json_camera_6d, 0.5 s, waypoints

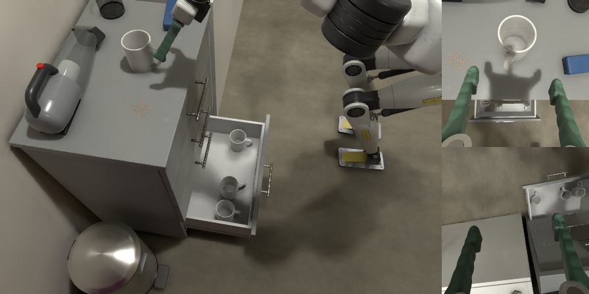R 218 -513 998, 3 49 87, -18 86 -48, 124. L -133 -286 847, -46 30 84, 30 -84 46, 124. Camera 1521, -1 -49 -87
{"right": {"position": [0.218, -0.513, 0.998], "rotation": [0.984, 0.138, -0.117, -0.178, 0.859, -0.480], "gripper": 0.124}, "left": {"position": [-0.133, -0.286, 0.847], "rotation": [-0.839, -0.459, -0.293, 0.298, -0.837, 0.458], "gripper": 0.124}}

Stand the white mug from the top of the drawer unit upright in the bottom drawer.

{"right": {"position": [0.218, -0.513, 0.998], "rotation": [0.983, 0.138, -0.117, -0.178, 0.859, -0.480], "gripper": 0.124}, "left": {"position": [-0.202, -0.297, 0.844], "rotation": [-0.803, -0.523, -0.284, 0.371, -0.813, 0.449], "gripper": 0.124}}
